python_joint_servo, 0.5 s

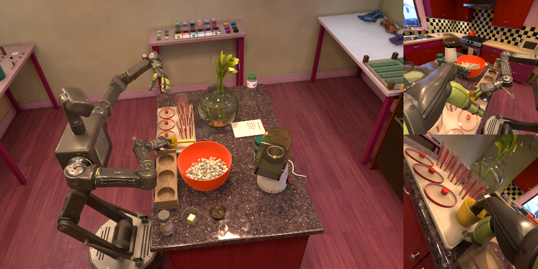R joints 80 2 -104 110 14 -66 88, 385 199 954, 29 27 -92, 67 63 39, 42, tips 15 18 124, 24 75 125, 6 75 125, -10 40 66, -21 39 59. L joints 77 83 -46 80 146 -96 -9, 363 386 1248, -31 -66 -68, -79 58 -20, 96, tips 15 9 124, 22 -103 125, 4 -104 126, -13 -103 121, -28 -103 103. Torso joints 451. Base. Camera 671 -1177 2267, -3 75 -66, 100 -2 -7
right.servo_j([1.398, 0.030, -1.822, 1.922, 0.236, -1.146, 1.539])
right.gripper.move(0.042)
right.move_thumb(0.015, 0.018, 0.124)
right.move_index(0.024, 0.075, 0.125)
right.move_middle(0.006, 0.075, 0.125)
right.move_ring(-0.010, 0.040, 0.066)
right.move_little(-0.021, 0.039, 0.059)
left.servo_j([1.340, 1.447, -0.810, 1.388, 2.555, -1.669, -0.161])
left.gripper.move(0.096)
left.move_thumb(0.015, 0.009, 0.124)
left.move_index(0.022, -0.103, 0.125)
left.move_middle(0.004, -0.104, 0.126)
left.move_ring(-0.013, -0.103, 0.121)
left.move_little(-0.028, -0.103, 0.103)
torso.move(0.451)
base.move(0.000, 0.000, 0.000)

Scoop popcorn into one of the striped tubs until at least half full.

right.servo_j([1.394, 0.030, -1.824, 1.917, 0.233, -1.137, 1.537])
right.move_index(0.023, 0.075, 0.125)
right.move_little(-0.021, 0.039, 0.060)
left.move_index(0.021, -0.103, 0.125)
left.move_middle(0.004, -0.104, 0.125)
left.move_ring(-0.013, -0.104, 0.121)
left.move_little(-0.028, -0.102, 0.104)
